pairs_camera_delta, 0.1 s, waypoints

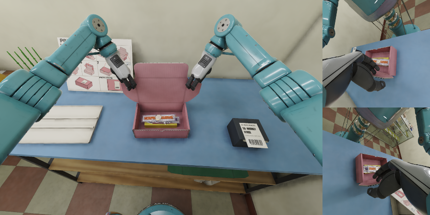R 153 -102 575, 0 42 91, -74 61 -28, 33, tips 15 23 125, 21 71 126, 4 71 126. L -155 -102 574, 0 43 91, -74 -61 28, 35, tips 15 -21 124, 21 -72 125, 4 -71 126. Base. Head 0 50. Camera 574, 0 -64 -76

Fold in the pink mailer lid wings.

R: position x=+0 y=+0 z=+0 grip=-14 thumb thumb_x=+0 thumb_y=+7 thumb_z=+0 index index_x=+0 index_y=-8 index_z=+0 middle middle_x=+0 middle_y=-8 middle_z=+0 | L: position x=-1 y=+0 z=+0 grip=-12 thumb thumb_x=+0 thumb_y=-5 thumb_z=+0 index index_x=+0 index_y=+7 index_z=+0 middle middle_x=+0 middle_y=+8 middle_z=+0 | base forward=+0 left=+0 turn_left=+0.1 | head pan=+0.9 tilt=-0.5
